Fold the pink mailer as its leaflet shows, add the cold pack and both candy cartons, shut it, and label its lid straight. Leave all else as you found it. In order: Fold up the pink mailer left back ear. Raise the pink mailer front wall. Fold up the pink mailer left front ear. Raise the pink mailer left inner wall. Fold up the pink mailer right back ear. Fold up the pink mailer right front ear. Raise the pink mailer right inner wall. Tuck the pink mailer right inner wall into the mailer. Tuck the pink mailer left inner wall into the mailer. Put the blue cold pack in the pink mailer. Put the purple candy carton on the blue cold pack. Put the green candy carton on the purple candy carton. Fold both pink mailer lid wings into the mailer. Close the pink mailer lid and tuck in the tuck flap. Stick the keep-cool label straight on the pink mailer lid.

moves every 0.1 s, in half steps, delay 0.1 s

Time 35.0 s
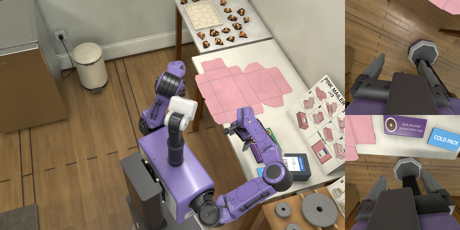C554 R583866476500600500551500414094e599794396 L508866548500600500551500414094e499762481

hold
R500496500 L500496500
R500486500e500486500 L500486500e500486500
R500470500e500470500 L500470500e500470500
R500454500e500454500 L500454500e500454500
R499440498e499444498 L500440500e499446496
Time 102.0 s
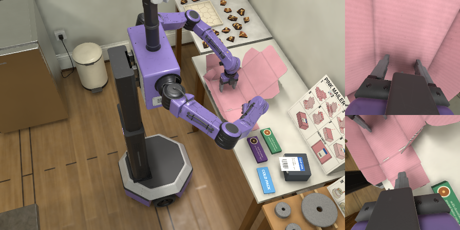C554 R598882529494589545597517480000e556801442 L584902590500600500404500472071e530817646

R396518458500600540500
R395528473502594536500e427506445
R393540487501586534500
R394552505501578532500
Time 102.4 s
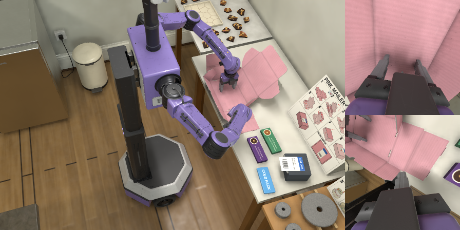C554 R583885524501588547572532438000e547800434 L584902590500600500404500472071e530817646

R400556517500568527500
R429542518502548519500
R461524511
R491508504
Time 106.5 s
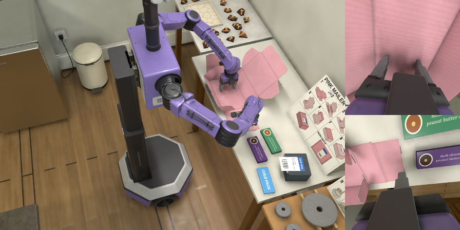C554 R601888511500600505528505404000e559797446 L584902590500600500404500472071e530817646

hold
hold
hold
hold
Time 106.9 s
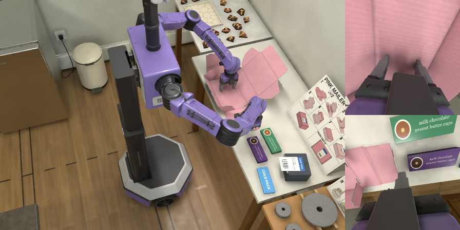C554 R604887508500600500528500404000e560796446 L584902590500600500404500472071e530817646

hold
R519540506
R534574509
R536592511e531540544
R526580511
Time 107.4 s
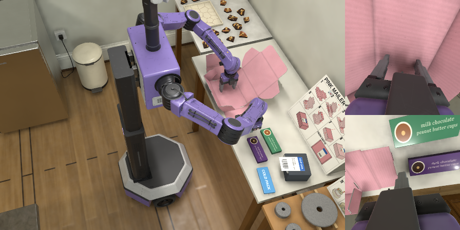C554 R607894508500600500528500404000e562797449 L584902590500600500404500472071e530817646

R512554509
R506532508
R501516512
R499508516
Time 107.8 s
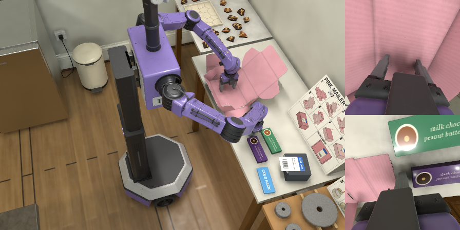C554 R608902510500600500528500404000e565802454 L584902590500600500404500472071e530818646

R498506521
R497506522
R500506517
hold
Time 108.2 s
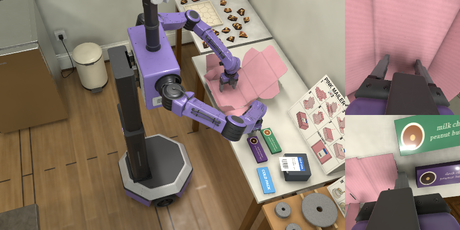C554 R608902512500600500527500404000e566802455 L584902590500600500404500472071e530818646

hold
hold
R502498509
R500488510
R500476513
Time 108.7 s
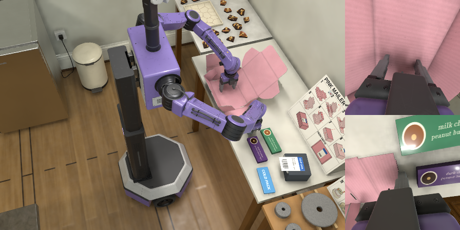C554 R608902512500600500527500404000e566802456 L584902590500600500404500472071e530818646

R499466516
R497462520
R498460524
R496460528e500490500
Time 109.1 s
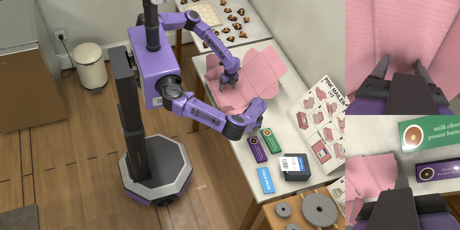C554 R607897513500600499527499404000e566800455 L584902590500600500404500472071e530818646

R495460534 Le496516498
R493462538e504490505
R493470540506500501500e505492506
R496490535517498502500
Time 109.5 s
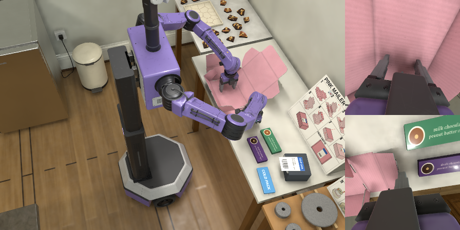C554 R606890517500600499527499404000e566798455 L584902590500600500404500472071e529818646

R502514526532498503500
R508534517546496505500
R510546510554496505500
R514542505555496504500
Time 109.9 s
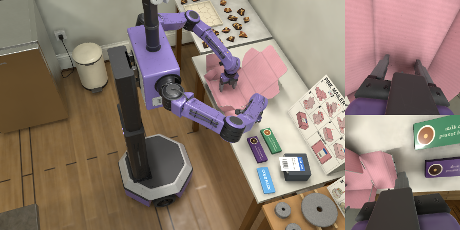C554 R606891520498599515528515405000e564799452 L584902590500600500404500472071e529818646

R514542502557496503500
R514540499557498503500
R514534499554498502500
R510510507541498502500
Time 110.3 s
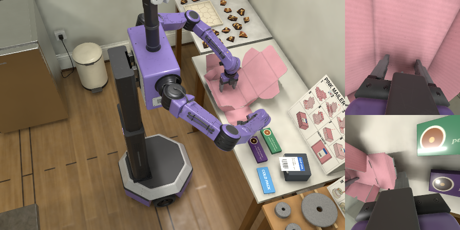C554 R608897520495589545530544415000e559805446 L584901590500600500404500472071e529818646

R507482520527498500500
R502450533e492492489
R497432542e494482489
R489420553e494478489
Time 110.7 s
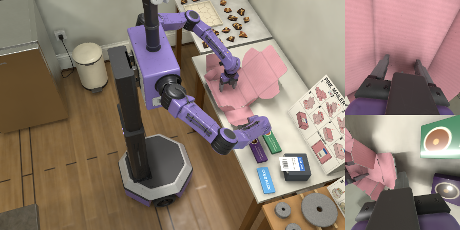C554 R607892523495581558531557424000e556808443 L585901590500600500404500472071e529818646

R484416562e503472498
R473420575e507472502
R464428589e513476510
R457446597498500501500
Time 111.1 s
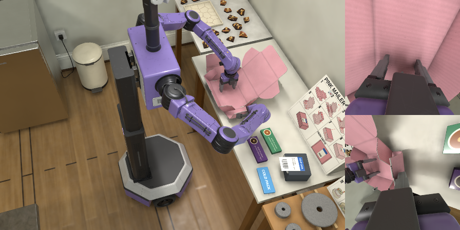C554 R604881532495581558530556423000e556804443 L585902590500600500404500472071e529818646

R459462603496500501500
R465482604492502499500
R470496600488502497500
R476508588485502496500
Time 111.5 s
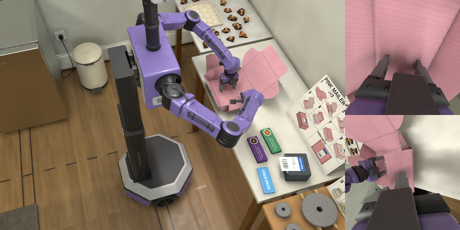C554 R598874548496583556530554422000e561801447 L585902590500600500404500472071e529818646

R481512574485502496500
R487514557
R494512535
R504504499500500500500e500504500
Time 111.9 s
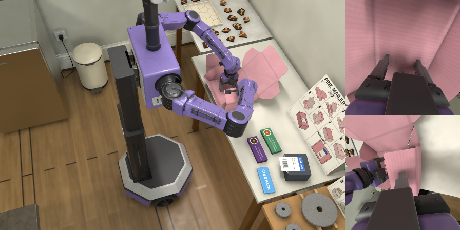C554 R594875560499587550530548418000e568798458 L585902590500600500404500472071e529818646

R514494465505498504500e480512467
R525490426511498504500
R536494398515498506500
R545508387514498505500
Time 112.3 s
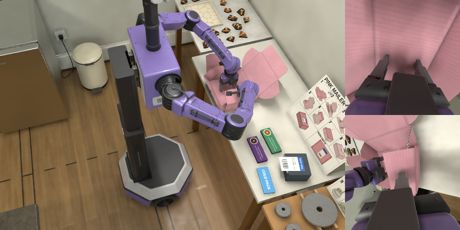C554 R595873555497585553530551420000e566799455 L585902590500600500404500472071e529818646

R551520392512498503500
R553530413e468518464
R548532437e481522482
R537528460e492516493
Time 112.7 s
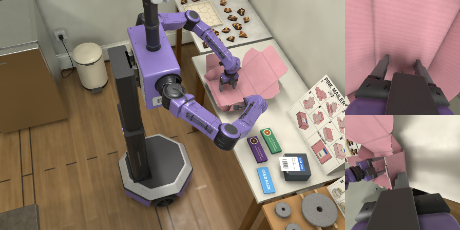C554 R603876538495581559530557424000e558801445 L585902590500600500404500472071e529818646

R528522474
hold
hold
R506504498
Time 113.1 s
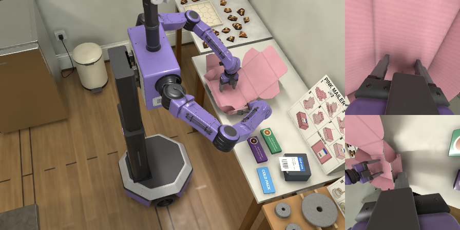C554 R606879534495581559530557424000e557804444 L585902590500600500404500472071e529818646

hold
hold
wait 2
L498506501
L498482504
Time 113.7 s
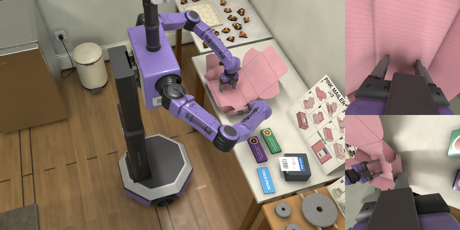C554 R607879533495581558530557424000e557804444 L585902590500600500404500472071e529818646

L497448512
L498410524e492456536
L497388532
L495388541498500501523
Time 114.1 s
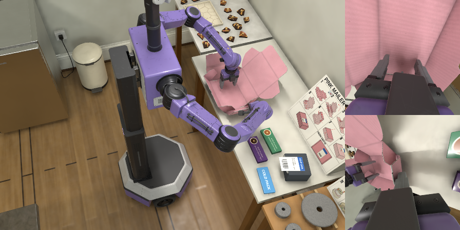C554 R607879533495581558530557424000e557804444 L584893592500600500404500472071e529814649

R498500501 L503402550498500504500
L507422560499498508500e482460533
L515448574497498512500e482476529
L518470581496498515500e482488523
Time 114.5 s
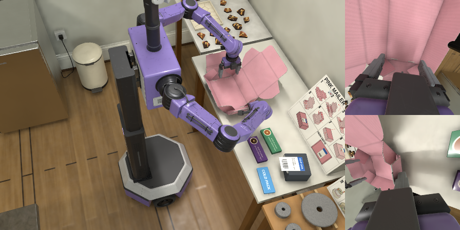C554 R607879533495581558530557424000e557804444 L585877601497600499404497471094e525805657

L521490589495500516500e488500514
L522500586496500515500e493502508
L517512570498500514500e497510500
L511522549498498511500
